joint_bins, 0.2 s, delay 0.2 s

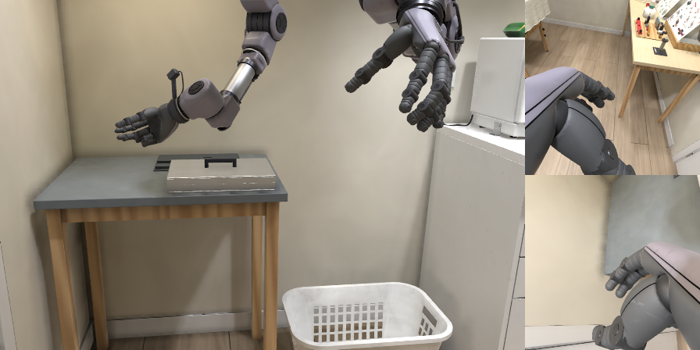R joints -41 1 91 -80 -57 -130, 193 -417 223, 83 -52 -21, -55 -67 -50, 46, tips 15 16 124, 23 78 125, 5 78 125, -11 40 66, -27 38 60. L joints -27 3 136 -10 -65 80, 370 293 369, 50 -42 -76, -49 -86 16, 96, tips 15 12 123, 26 -105 124, 5 -106 125, -16 -106 122, -40 -102 103. Torso joints 737. Base. Camera 970 504 439, -80 -53 -28, -55 84 1

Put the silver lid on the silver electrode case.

done
